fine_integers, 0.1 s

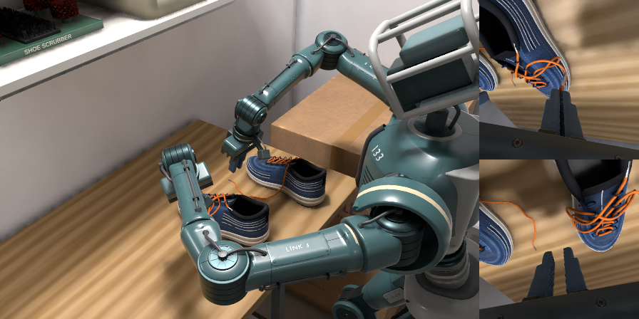R 505 -50 161, 30 -10 -95, 28 96 -1, 14. L 538 130 169, 17 -42 -89, 67 71 -20, 2. Base. Camera 24 884 919, 37 -73 -57, -90 -43 -3
50517,-4958,16118,4036,27984,-821,1423,53795,12959,16918,9734,26081,-4853,212,0,0,0

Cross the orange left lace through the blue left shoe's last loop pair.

50700,-7227,16633,530,28129,45,1423,53673,10926,16884,5268,28370,-3647,0,-1,-2,-1
